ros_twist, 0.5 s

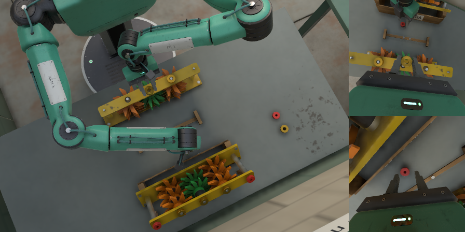R 638 37 48, 0 0 -100, -50 -86 -1, 44. L 419 -4 212, 50 1 -86, 1 -100 -1, 31. Base. Camera 712 -60 1367, -14 8 -99, 43 90 1

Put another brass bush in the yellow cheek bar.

right_twist: {linear: {x: 0.000, y: -0.001, z: 0.000}, angular: {x: 0.00, y: 0.00, z: 0.00}}
right_gripper: {position: 0.044}
left_twist: {linear: {x: -0.027, y: -0.150, z: -0.042}, angular: {x: 0.00, y: 0.00, z: 0.00}}
left_gripper: {position: 0.021}
cmd_vel: {linear: {x: 0.000, y: 0.000}, angular: {z: 0.000}}
